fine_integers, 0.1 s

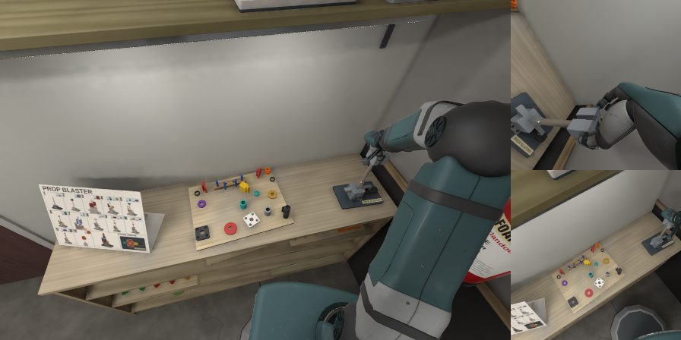R 665 -149 313, 16 -46 -87, 94 35 -1, 33, tips 16 14 124, 16 78 125, 6 45 62. Base. Head 11 51. Camera 14 187 927, 61 12 -78, 19 -98 0
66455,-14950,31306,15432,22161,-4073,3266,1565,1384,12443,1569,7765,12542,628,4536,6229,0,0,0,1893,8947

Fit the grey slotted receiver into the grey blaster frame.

66448,-14928,29304,15423,22176,-4082,1734,1730,3880,11942,1803,5294,11951,630,4539,6219,5,0,4,1886,8947
